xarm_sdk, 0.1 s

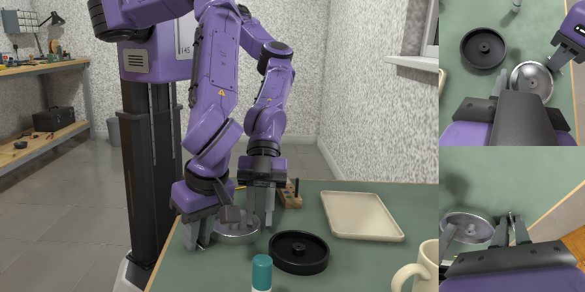R 464 -386 16, -25 6 -97, -24 -97 0, 18. L 527 -281 26, 34 -59 -73, -87 -50 0, 24. Camera 827 -760 357, -60 73 -31, 77 63 -1
right.set_servo_cartesian([464.4, -386.5, 15.6, -179.9, 14.8, -13.7])
right.set_gripper_position(159)
left.set_servo_cartesian([527.4, -281.0, 26.1, 179.8, -43.1, -60.0])
left.set_gripper_position(214)

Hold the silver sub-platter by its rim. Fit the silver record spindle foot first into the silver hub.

right.set_servo_cartesian([464.5, -386.5, 15.6, -180.0, 14.8, -13.7])
right.set_gripper_position(50)
left.set_servo_cartesian([527.6, -281.1, 25.9, 179.7, -43.1, -59.9])
left.set_gripper_position(35)
